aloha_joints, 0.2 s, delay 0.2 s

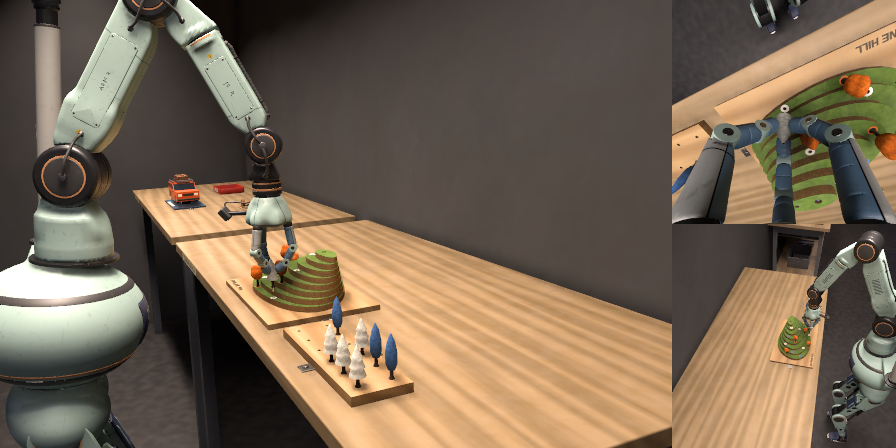R joints 17 17 130 3 28 -56, 341 -111 81, 0 0 -100, 81 59 0, 13, tips 0 -15 145, 13 7 145, -13 7 145. Torso joints 305. Base. Camera 0 -1280 397, 38 91 -19, 92 -39 -4
[0.305, 0.305, 2.263, 0.058, 0.482, -0.981, 0.09, 0.000, -0.015, 0.145, 0.013, 0.007, 0.145, -0.013, 0.007, 0.145, 0.305, 0.000, 0.000, 0.000]

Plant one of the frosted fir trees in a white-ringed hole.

[0.306, 0.319, 2.269, 0.074, 0.464, -0.999, 0.00, 0.000, -0.007, 0.142, 0.003, 0.002, 0.139, -0.002, 0.000, 0.139, 0.305, 0.000, 0.000, 0.000]
